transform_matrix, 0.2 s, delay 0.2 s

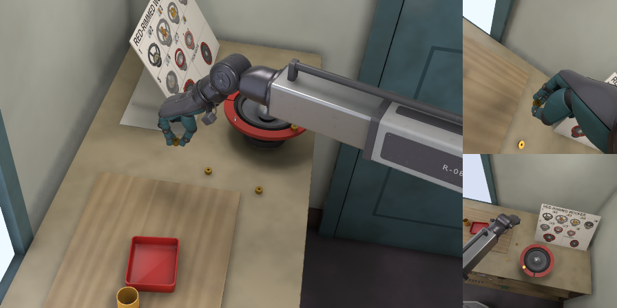R 808 -70 144, -1 -1 -100, 100 8 -1, 10, tips 15 35 122, 24 61 123, 6 60 123, -8 29 66, -17 31 58. Base. Camera 383 818 1059, 23 -68 -70, -92 -37 7
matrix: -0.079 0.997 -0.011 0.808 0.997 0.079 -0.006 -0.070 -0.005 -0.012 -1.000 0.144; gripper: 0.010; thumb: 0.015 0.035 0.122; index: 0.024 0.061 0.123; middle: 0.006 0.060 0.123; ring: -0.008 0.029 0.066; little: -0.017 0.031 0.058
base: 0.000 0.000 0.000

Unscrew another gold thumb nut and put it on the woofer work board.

matrix: 0.031 1.000 -0.005 0.805 1.000 -0.031 -0.002 -0.022 -0.002 -0.005 -1.000 0.084; gripper: 0.000; thumb: 0.014 0.041 0.120; index: 0.023 0.060 0.122; middle: 0.006 0.055 0.121; ring: -0.008 0.030 0.065; little: -0.016 0.031 0.060
